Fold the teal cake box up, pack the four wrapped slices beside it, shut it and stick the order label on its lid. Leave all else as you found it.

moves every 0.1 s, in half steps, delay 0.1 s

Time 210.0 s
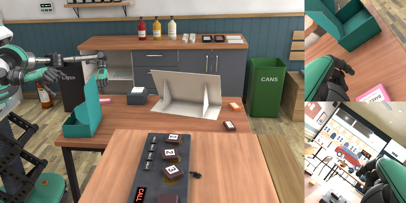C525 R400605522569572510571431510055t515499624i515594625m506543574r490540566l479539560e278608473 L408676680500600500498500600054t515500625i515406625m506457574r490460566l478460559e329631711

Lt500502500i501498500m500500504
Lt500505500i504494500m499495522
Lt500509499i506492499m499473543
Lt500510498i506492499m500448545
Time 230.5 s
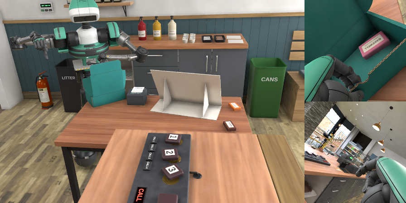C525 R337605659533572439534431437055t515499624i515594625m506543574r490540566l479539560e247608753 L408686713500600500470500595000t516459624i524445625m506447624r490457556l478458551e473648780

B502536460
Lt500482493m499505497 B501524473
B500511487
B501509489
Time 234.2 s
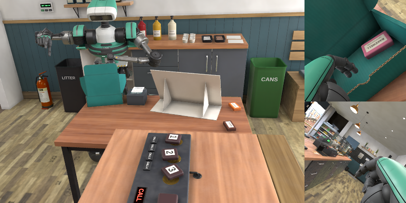C525 R333605676514572432514431429055t515499624i515594625m506543574r490540566l479539560e277608795 L416686707500600500500500600080t515500625i524406626m506406625r490459565l478461558e500648750

Ll501500501
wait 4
L501490502
L499464507
L498446514
L496442526
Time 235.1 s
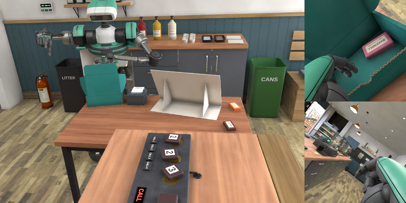C525 R333605676514572432514431429055t515499624i515594625m506543574r490540566l479539560e277608795 L416683708500600500500500600080t515501625i524406626m506405625r490460566l479461559e500647749

L501450530
L508462527
L526474514
L554482493e551476525
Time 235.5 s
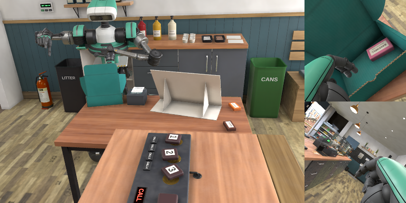C525 R333605676514572432514431429055t515499624i515594625m506543574r490540566l479539560e277608795 L417672713500600500500500600080t515501625i524406626m506405625r490460566l479461559e499645748

L577488476502502499500e573466544
L589486468503506501500e579460556
L583484475503508501500e573460559
L563484489502510499500
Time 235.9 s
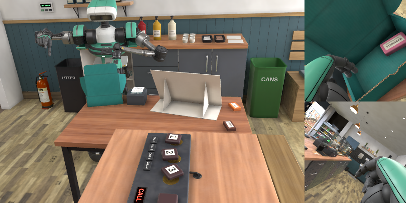C525 R333605676514572432514431429055t515499624i515594625m506543574r490540566l479539560e277608795 L431669709500600501502499600080t515501625i524406626m506405625r490460566l479461559e512639756

L548480495502512499500
L555476499504518500500
L560474501504520500500
L551478501504516498500
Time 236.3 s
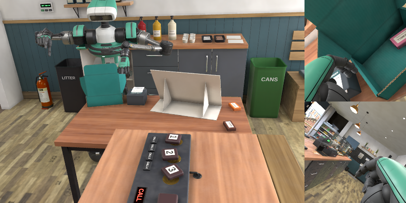C525 R332605676514572432514431429055t515499624i515594625m506543574r490540566l479539560e277608795 L444665708500600503512497599080t515501625i524406626m506405625r490460566l479461559e523631767

L547480501504514498500
L553478500504518500500
L557478500504520500500
L553480500502516499500
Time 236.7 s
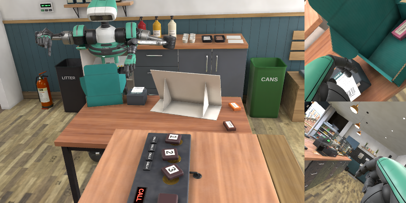C525 R333605676514572432514431429055t515499624i515594625m506543574r490540566l479539560e277608795 L455660709501600506524494597080t515501625i524406626m506405625r490460566l479461559e530623778

L548480500500514500500
L551480501502516499500
L555480501502518499500
L555480499500518500500
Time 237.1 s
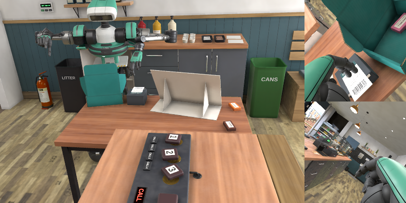C525 R333605676514572432514431429055t515499624i515594625m506543574r490540566l479539560e277608795 L466656709503600507536493593080t515501625i524406626m506405625r490460566l479461559e533615789

L550482499500516500500
L550484499500516500500
L553484500500516500500
L559482499500518500500
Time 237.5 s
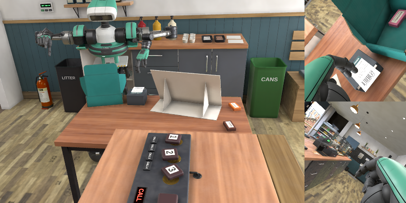C525 R333605676514572432514431429055t515499624i515594625m506543574r490540566l479539560e277608795 L477652709503600507547492588080t515501625i524406626m506405625r490460566l479461559e534609797

L564480499498518501500
L565482499496518502500
L555484499498516501500
L529492500500510500500
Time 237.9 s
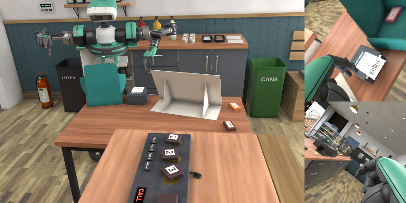C525 R333605676514572432514431429055t515499624i515594625m506543574r490540566l479539560e277608795 L491649709503600505558494581080t515501625i524406626m506405625r490460566l479461559e533604803

hold
L500500500
hold
B500501500
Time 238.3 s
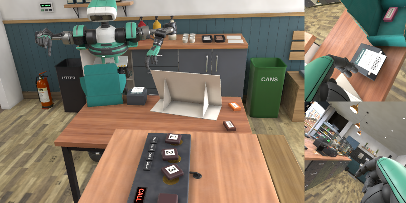C525 R333605676514572432514431429055t515499624i515594625m506543574r490540566l479539560e277608795 L494647709503600505562494578080t515501625i524406626m506405625r490460566l479461559e533604804

B500506498
B501513494
B502520490
B502528488
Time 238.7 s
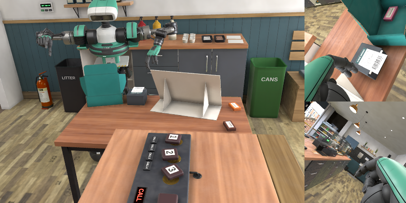C525 R334605677514572432513431429055t515499624i515594625m506543574r490540566l479539560e279608796 L496647708504600505563494578080t515501625i524406626m506405625r490460566l479461559e536604803

B502535485
B503541482
B504546479
B504551477
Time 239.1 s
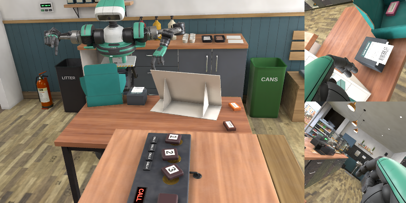C525 R344605680510572431510431429055t515499624i515594625m506543574r490540566l479539560e293608801 L507647702504600504566494575080t515501625i524406626m506405625r490460566l479461559e549604796

B504555475
B505559473
B506562472
B506563472
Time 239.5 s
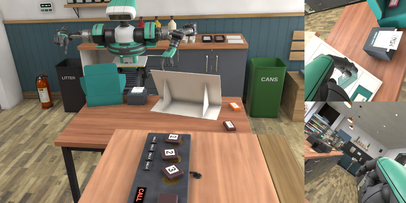C525 R358605683505572431505431428055t515499624i515594625m506543574r490540566l479539560e316608808 L523647693504600504572494569080t515501625i524406626m506405625r490460566l479461559e571604784

B505563472
B505563471
B505562472
B505560473
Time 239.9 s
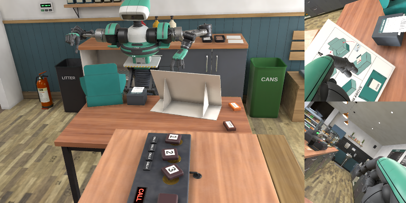C525 R375605685499572431499431428055t515499624i515594625m506543574r490540566l479539560e343608813 L540647681504600504578494563080t515501625i524406626m506405625r490460566l479461559e596604768

B505557475
B504553476
B504548478
B503542480
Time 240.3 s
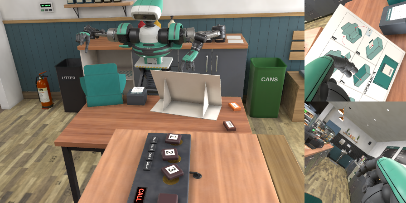C525 R390605686494572431493431428055t515499624i515594625m506543574r490540566l479539560e368608816 L554648670505600504582494557080t515501625i524406626m506405625r490460566l479461559e616604751

B503536484
B502530487
B502523490
B501516493
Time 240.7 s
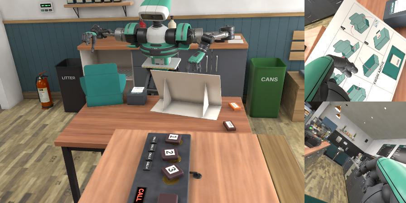C525 R399605686490572431490431429055t515499624i515594625m506543574r490540566l479539560e384608817 L562648662505600503585494553080t515501625i524406626m506405625r490460566l479461559e629604740

B500508496
hold
hold
hold
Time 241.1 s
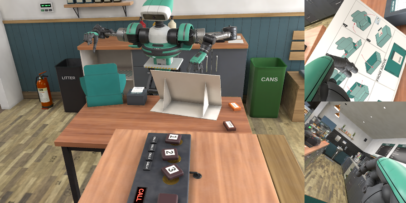C525 R400605686490572431489431429055t515499624i515594625m506543574r490540566l479539560e389608817 L563648661505600503585494552080t515501625i524406626m506405625r490460566l479461559e633604736

hold
hold
hold
hold
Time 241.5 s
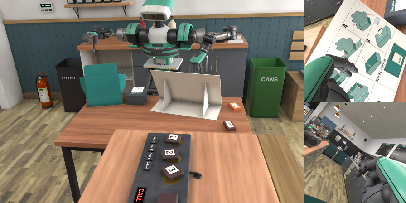C525 R400605686490572431489431429055t515499624i515594625m506543574r490540566l479539560e389608817 L563648661505600503585494552080t515501625i524406626m506405625r490460566l479461559e632604736

hold
L524496491500506500500
L553494482500512500500
L575494477500516500500
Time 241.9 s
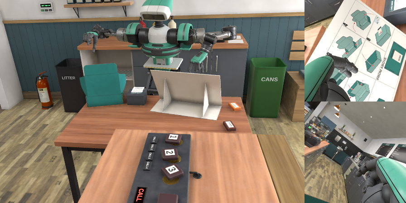C525 R400605686490572431489431429055t515499624i515594625m506543574r490540566l479539560e389608817 L566647659505600503587494550080t515501625i524406626m506405625r490460566l479461559e633604737

L581496476499516498500
L568498480499514498500
L551500486500510500500
L552506485502510499500
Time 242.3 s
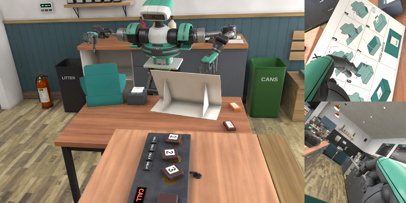C525 R400605686490572431489431429055t515499624i515594625m506543574r490540566l479539560e389608817 L582646655506600502591494540080t515501625i524406626m506405625r490460566l479461559e633603738

L563510484502510499500
L558512487500510500500
L550512488500508500500
L549518486500508500500
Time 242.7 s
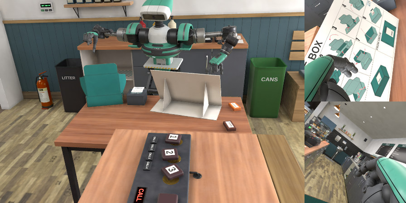C525 R400605686490572431489431429055t515499624i515594625m506543574r490540566l479539560e389608817 L594649652505600502594494533080t515501625i524406626m506405625r490460566l479461559e633604737

L555524486500508500500
L551526486498508501500
L543524489498506501500
L542530487498506501500
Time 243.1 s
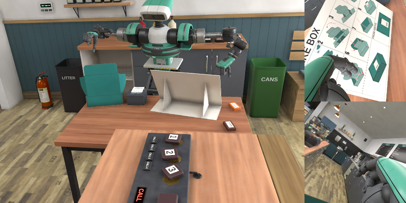C525 R400605686490572431489431429055t515499624i515594625m506543574r490540566l479539560e389608817 L604654649505600501596495528080t515501625i524406626m506405625r490460566l479461559e632606735

L547538487501508502500
L541538488501506502500
L533536489498504501500
L536546488498506501500
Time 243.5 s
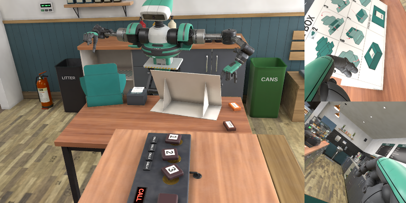C525 R400605686490572431489431429055t515499624i515594625m506543574r490540566l479539560e389608817 L613661647503600501597497524080t515501625i524406626m506405625r490460566l479461559e631609731

L541560488499506503500
L538566487500506504500
L532558488
L517534494498502501500
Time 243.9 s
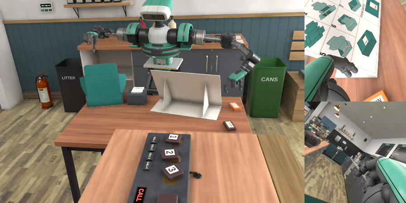C525 R400605686490572431489431429055t515499624i515594625m506543574r490540566l479539560e389608817 L621674644500600501598500519080t515501625i524406626m506405625r490460566l479461559e629614726

hold
L501498502
hold
L501504497t500499500i500502500m500503500
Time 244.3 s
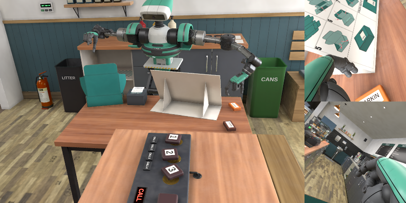C525 R400605686490572431489431429055t515499624i515594625m506543574r490540566l479539560e389608817 L623676644500600500598500519080t515501625i524406626m506405625r490460566l479461559e628616724

L501526493t500496500i500504500m500505500
L503552488
L502570486500502500500i500504500m500505500
L501576488t500497500i500504500m500504500
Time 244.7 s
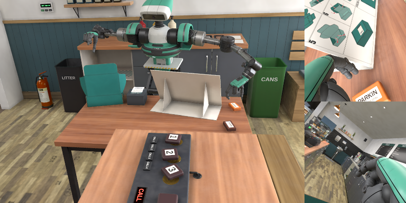C525 R400605686490572431489431429055t515499624i515594625m506543574r490540566l479539560e389608817 L623684642500600500598500519072t515497625i524410626m506410625r490460566l479461559e626619722

L500568496t500497500i500504500
L500554500t500497500
L500530500500500500500t500499500i499500500m500502500
Lt500492500i499504500m500505499r500500499l500500499
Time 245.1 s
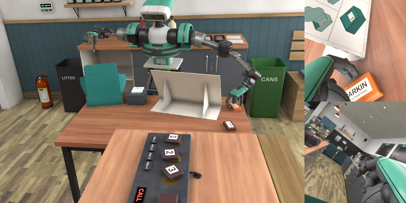C525 R400605686490572431489431429055t515499624i515594625m506543574r490540566l479539560e389608817 L623697641500600500598500518066t515494625i524414626m506413625r490460566l479461559e622626717

Lt499500500i499500500m500501500r500500501l500501500
Lt500492500i500504500m500503500r500500499l500500499
Lt500500499i501502500m500502501r500500501l500500501
Lt500497500i501504500m500505500
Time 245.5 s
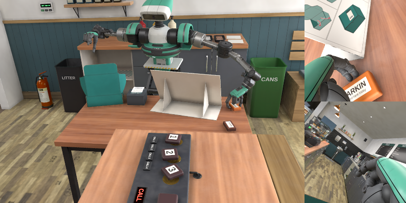C525 R400605686490572431489431429055t515499624i515594625m506543574r490540566l479539560e389608817 L623697641500600500598500518058t515490625i523416626m506416625r490460566l479461559e621627716

Lt500496500i500505500m500505500
Lm500505500
Li500505500m500505500
Lt500496500i500505500m500505500
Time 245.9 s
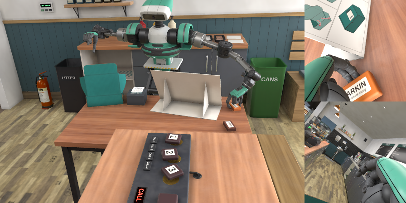C525 R400605686490572431489431429055t515499624i515594625m506543574r490540566l479539560e389608817 L623697641500600500598500518049t515485625i524421626m506422626r490460566l478461560e621627716

Lt500496500i500506500m500505500
Lt500501500i500506500m501500500
Lt500497499i500502499m500502499
Lt500492499i500502499m500503499r500500498l501500498
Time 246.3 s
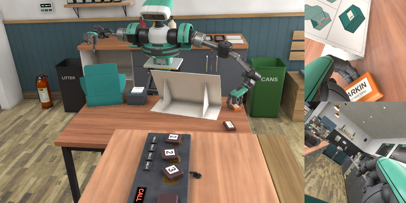C525 R400605686490572431489431429055t515499624i515594625m506543574r490540566l479539560e389608817 L623697641500600500598500518046t515486625i524426626m506425626r490460566l478461560e621627716

Lt501486498i499504499m500506498r500500497
Ll501500497
Lt501487498i499506499m500507498r500500497l501500497
Lr500500497
Lr500500497l500500498
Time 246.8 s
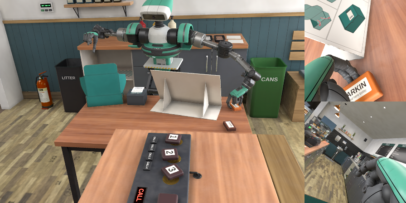C525 R400605686490572431489431429055t515499624i515594625m506543574r490540566l479539560e389608817 L623698641500600500598500518044t516484624i524425625m506425625r490460563l479461557e621627716

Lr500500497l500500498
hold
L500494500r500499497l500499498
L500470500
L499442503
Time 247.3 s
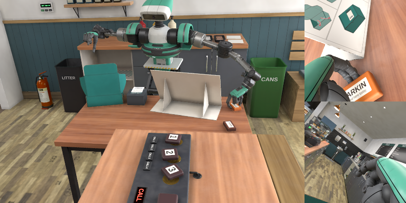C525 R400605686490572431489431429055t515499624i515594625m506543574r490540566l479539560e389608817 L623697641500600500598500518044t516484624i524425625m506425625r490460559l479460554e621627716

L493416508t500488498r500499498l500499498
L482402513501502497500
L464402523501504497500
L447412533500504496500r499499499l500499499
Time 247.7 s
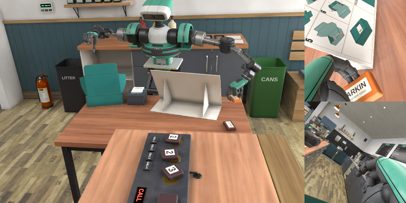C525 R400605686490572431489431429055t515499624i515594625m506543574r490540566l479539560e389608817 L622681642501600500598499517044t515484624i524425625m506425625r490459557l478459552e626619721

L433422542500504496500
L425430543503502497500
L420438541503502497500e514470540
L415444539501500497500
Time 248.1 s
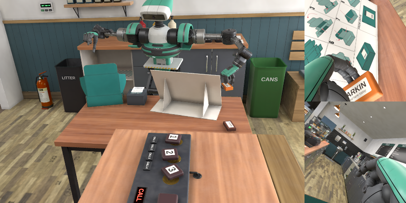C525 R400605686490572431489431429055t515499624i515594625m506543574r490540566l479539560e389608817 L608664650505600501599495515044t515484624i524425625m506425625r490458556l478458551e631608732

L410450539501498497500
L407456538501496497500
L405464537500494500500
L402470536500494500500
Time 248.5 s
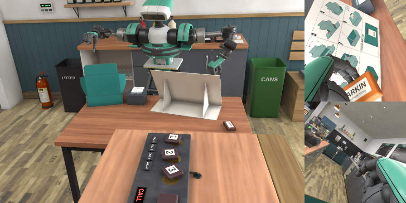C525 R400605686490572431489431429055t515499624i515594625m506543574r490540566l479539560e389608817 L589654658508600501598492516044t515484624i524425625m506425625r490458556l478458551e633603738

L399476535502492499500
L399482535501490502500
L398488536501488502500
L398492536501488502500
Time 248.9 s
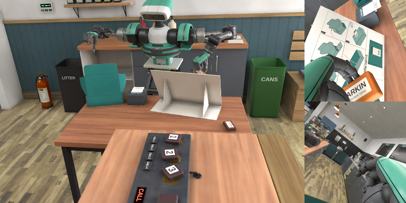C525 R400605686490572431489431429055t515499624i515594625m506543574r490540566l479539560e389608817 L568649666509600502597491522044t515484624i524425625m506425625r490458556l478458551e633603737

L398498536501486502500
L398502536501484502500
L398504536499484503500
L399506538499484503500
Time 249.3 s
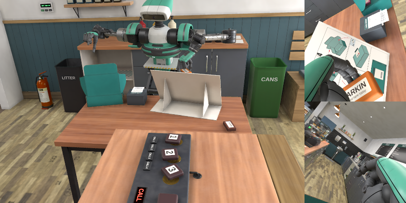C525 R400605686490572431489431429055t515499624i515594625m506543574r490540566l479539560e389608817 L546648673508600503595491531044t515484624i524425625m506425625r490458556l478458551e630609729

L399510540499482503500e459548435
L399514540499482503500
L399514540499480503500
L400516541499480503500
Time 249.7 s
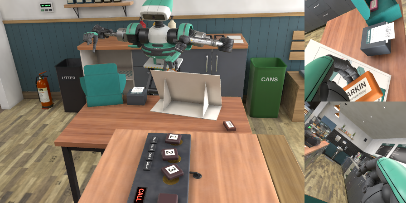C525 R400605686490572431489431429055t515499624i515594625m506543574r490540566l479539560e389608817 L524650681507600503590493543044t515484624i524425625m506425625r490458556l478458551e621620714

L400518541499480503500
L402520541499480503500
L402520541497478503500
L402520541497478503500e387528455
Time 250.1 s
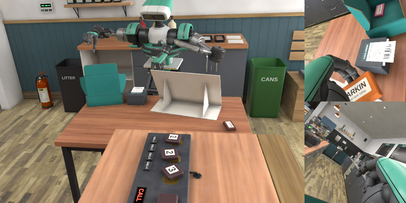C525 R400605686490572431489431429055t515499624i515594625m506543574r490540566l479539560e389608817 L503654689505600503583494556044t515484624i524425625m506425625r490458556l478458551e602631699

L400522541499480503500e382524464
L400522541499480503500e378522474
L401524539497478503500e377520486
L399522535497478503500e378514497
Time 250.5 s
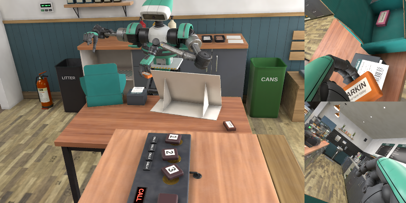C525 R400605686490572431489431429055t515499624i515594625m506543574r490540566l479539560e389608817 L481659697503600503573496568044t515484624i524425625m506425625r490458556l478458551e576637691

L399522533499480503500e380510507
L399520529498480501500e384504516
L397520525498480501500e388500525
L395520522499480503500e394498533
